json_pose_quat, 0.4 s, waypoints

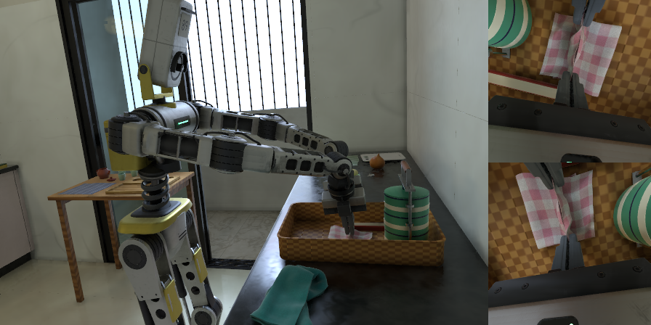R 607 -62 62, 12 27 -96, 99 -2 11, 2. L 607 30 62, 17 -28 -95, -98 2 -18, 3. Base. Camera 622 -1100 495, -27 94 -21, 96 26 -9
{"right": {"position": [0.607, -0.062, 0.062], "rotation": [0.056, -0.702, -0.696, -0.138], "gripper": 0.002}, "left": {"position": [0.607, 0.030, 0.062], "rotation": [0.035, 0.679, -0.715, 0.161], "gripper": 0.003}, "base": [0.000, 0.000, 0.000]}

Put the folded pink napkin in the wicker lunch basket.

{"right": {"position": [0.609, -0.063, 0.058], "rotation": [0.048, -0.701, -0.697, -0.144], "gripper": 0.000}, "left": {"position": [0.610, 0.030, 0.058], "rotation": [0.029, 0.679, -0.713, 0.171], "gripper": 0.001}}
